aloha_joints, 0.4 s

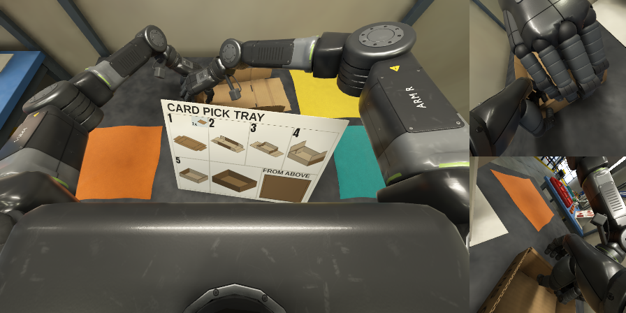R joints 86 8 -108 70 130 -34 -69, 486 132 78, 17 19 -97, -23 96 15, 48, tips 15 15 125, 21 78 125, 3 79 125, -13 79 121, -27 81 109. L joints 68 28 -71 56 100 -68 -64, 572 155 37, -1 4 -100, -14 99 5, 5, tips 19 -33 107, 18 -60 106, 6 -45 62, -10 -43 56, -22 -42 51. Torso joints 325. Base. Head 0 66. Camera 62 1 572, 39 0 -92, 0 -100 0
[1.182, 0.492, -1.233, 0.972, 1.737, -1.178, -1.123, 0.05, 0.019, -0.033, 0.107, 0.018, -0.060, 0.106, 0.006, -0.045, 0.062, -0.010, -0.043, 0.056, -0.022, -0.042, 0.051, 1.507, 0.139, -1.877, 1.226, 2.262, -0.587, -1.207, 0.50, 0.015, 0.015, 0.125, 0.021, 0.078, 0.125, 0.003, 0.079, 0.125, -0.013, 0.079, 0.121, -0.027, 0.081, 0.109, 0.325, 0.000, 0.000, 0.000, 0.001, 1.152]

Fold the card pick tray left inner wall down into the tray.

[1.180, 0.489, -1.235, 0.967, 1.735, -1.177, -1.124, 0.00, 0.020, -0.054, 0.094, 0.022, -0.042, 0.095, 0.006, -0.046, 0.063, -0.010, -0.043, 0.055, -0.022, -0.042, 0.051, 1.521, 0.087, -1.947, 1.190, 2.255, -0.571, -1.184, 0.50, 0.015, 0.016, 0.125, 0.021, 0.078, 0.125, 0.004, 0.079, 0.125, -0.013, 0.079, 0.121, -0.028, 0.080, 0.109, 0.326, 0.000, 0.000, 0.000, 0.001, 1.151]
